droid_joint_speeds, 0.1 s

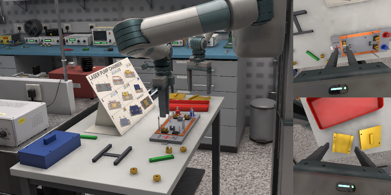R joints 74 85 -122 135 -130 59 2, 285 -435 55, 0 0 -100, 86 -52 0, 108. L joints 83 27 -113 127 -112 74 92, 414 85 111, 0 0 -100, -21 -98 0, 32. Torso joints 875. Base. Camera 223 1533 633, 17 -94 -29, -99 -16 -5

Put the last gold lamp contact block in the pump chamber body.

[-0.01, -0.01, -0.01, -0.01, -0.01, -0.02, 0.00, 0.15, -0.03, 0.47, -0.25, 0.19, -0.29, -0.15, -0.38, 0.75, 0.006, 0.000, 0.000, 0.00]
